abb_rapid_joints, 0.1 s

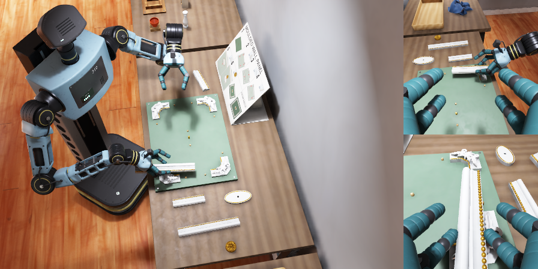R joints 15 38 -39 123 21 -51 112, 507 -67 96, 70 46 -55, 55 -83 0, 58, tips 19 -37 131, 19 37 131, -19 24 132, -19 -23 132. L joints 31 35 7 133 -95 97 -97, 426 154 348, 43 -73 -53, -86 -50 0, 63, tips 19 40 131, 19 -39 131, -19 -39 131, -19 39 131. Torso joints 685. Base. Camera 986 -597 1486, -26 46 -85, 86 51 1
T_ROB_R: MoveAbsJ [14.9,37.9,-39.3,122.6,21.0,-51.2,111.8], vmax, fine, tool0;
T_ROB_R: g_MoveTo 58.4;
T_ROB_R: Set_thumb [18.6,-37.1,131.1];
T_ROB_R: Set_index [18.6,37.5,131.0];
T_ROB_R: Set_middle [-18.6,23.7,132.1];
T_ROB_R: Set_ring [-18.6,-23.1,132.4];
T_ROB_L: MoveAbsJ [30.9,34.8,7.3,132.6,-94.6,96.5,-96.7], vmax, fine, tool0;
T_ROB_L: g_MoveTo 63.0;
T_ROB_L: Set_thumb [18.6,39.7,130.9];
T_ROB_L: Set_index [18.6,-39.5,131.0];
T_ROB_L: Set_middle [-18.6,-39.5,130.8];
T_ROB_L: Set_ring [-18.6,39.3,131.3];
Set_torso [684.8];
Set_base [0.0,0.0,0.0];

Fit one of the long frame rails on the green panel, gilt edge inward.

T_ROB_R: MoveAbsJ [19.9,41.1,-44.2,121.1,35.7,-45.3,99.9], vmax, fine, tool0;
T_ROB_R: g_MoveTo 58.7;
T_ROB_R: Set_thumb [18.6,-37.3,131.1];
T_ROB_R: Set_index [18.6,37.8,131.0];
T_ROB_R: Set_middle [-18.6,5.5,126.6];
T_ROB_R: Set_ring [-18.6,-4.2,126.4];
T_ROB_L: g_MoveTo 62.5;
T_ROB_L: Set_thumb [18.6,39.5,130.9];
T_ROB_L: Set_index [18.6,-39.2,131.0];
T_ROB_L: Set_middle [-18.6,-39.6,130.8];
T_ROB_L: Set_ring [-18.6,40.1,130.9];
Set_base [0.1,0.1,0.0];
